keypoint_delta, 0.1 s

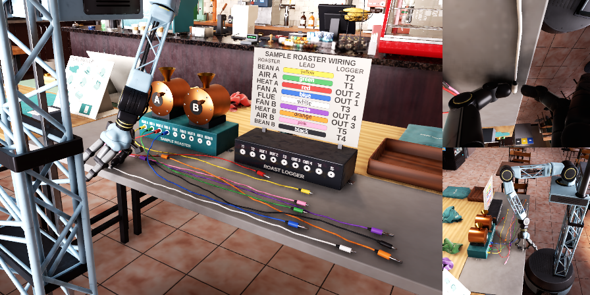R -385 574 1276, -39 91 16, -53 -8 -85, 17, tips 0 -21 158, 30 123 158, 0 19 160, -30 124 157. Base. Camera 586, 1 36 93, 100 -3 0

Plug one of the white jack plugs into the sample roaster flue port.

R499503501499500497503501504t500500500i500501499m500500500r500500500 B500500500
